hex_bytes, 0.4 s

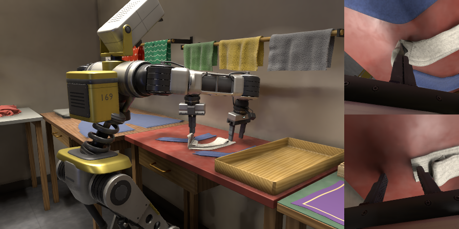R 294 345 1260, -10 98 14, -81 0 -58, 60. L 84 293 1188, 0 100 0, 98 0 -19, 1. Base. Camera 1130, 0 18 98, 100 2 0

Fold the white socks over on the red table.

80080080080080080073D829983899808811723FF2800800800
